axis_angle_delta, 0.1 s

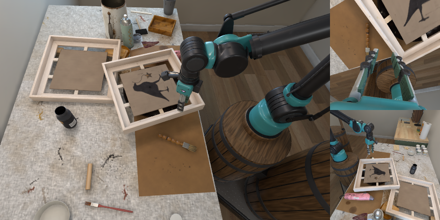R 543 269 956, -6 -3 -100, 23 -97 1, 38. Camera 398 652 1576, 25 -43 -87, -77 -63 9

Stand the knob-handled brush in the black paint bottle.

position: 0.5 4.7 -3.9; rotation: 0.16 0.38 0.91 2.7
